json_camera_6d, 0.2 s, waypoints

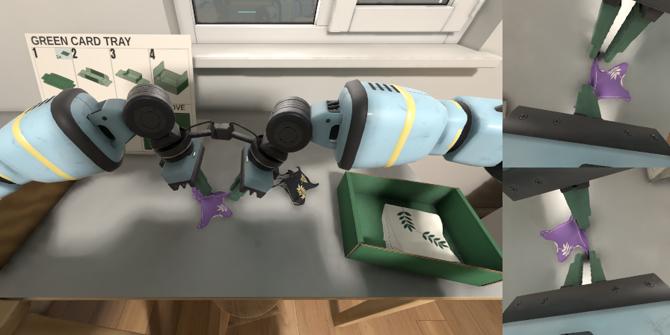R -37 56 439, -47 60 64, 0 -73 68, 14. L -107 51 447, 26 68 69, 1 71 -70, 0. Base. Head 0 46. Camera 1153, 0 -70 -72
{"right": {"position": [-0.037, 0.056, 0.439], "rotation": [-0.880, -0.326, -0.345, 0.002, -0.730, 0.684], "gripper": 0.014}, "left": {"position": [-0.107, 0.051, 0.447], "rotation": [0.966, -0.187, -0.177, 0.009, 0.710, -0.704], "gripper": 0.000}, "base": [0.000, 0.000, 0.000], "head": [-0.001, 0.799]}

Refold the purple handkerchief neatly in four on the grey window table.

{"right": {"position": [-0.035, 0.048, 0.429], "rotation": [-0.882, -0.320, -0.345, -0.003, -0.730, 0.684], "gripper": 0.018}, "left": {"position": [-0.106, 0.044, 0.439], "rotation": [0.966, -0.190, -0.174, 0.013, 0.711, -0.703], "gripper": 0.015}, "base": [0.000, 0.000, 0.000], "head": [-0.001, 0.798]}
